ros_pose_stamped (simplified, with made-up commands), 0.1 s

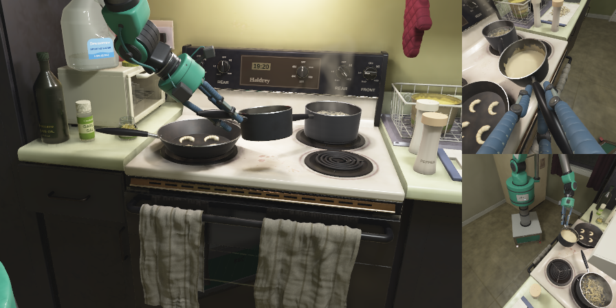R 760 289 166, 68 -28 -68, 8 -89 45, 30. Camera 112 -463 476, 60 70 -38, 76 -65 1
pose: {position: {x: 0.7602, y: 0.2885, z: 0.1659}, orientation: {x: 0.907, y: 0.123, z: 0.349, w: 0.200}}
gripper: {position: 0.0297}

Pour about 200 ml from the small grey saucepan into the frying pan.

pose: {position: {x: 0.7388, y: 0.3359, z: 0.1715}, orientation: {x: 0.884, y: 0.170, z: 0.357, w: 0.248}}
gripper: {position: 0.0202}
